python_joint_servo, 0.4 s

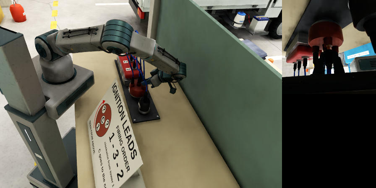R joints 98 62 42 88 -10 81 -137, 270 -380 140, 10 73 -68, -99 13 0, 16. Torso joints 615. Base. Camera -521 -678 839, 68 27 -68, 43 -90 7
arm.servo_j([1.708, 1.089, 0.740, 1.539, -0.176, 1.412, -2.397])
arm.gripper.move(0.016)
torso.move(0.615)
base.move(0.000, 0.000, 0.000)

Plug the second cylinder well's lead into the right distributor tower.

arm.servo_j([1.701, 1.108, 0.731, 1.534, -0.184, 1.400, -2.400])
arm.gripper.move(0.000)
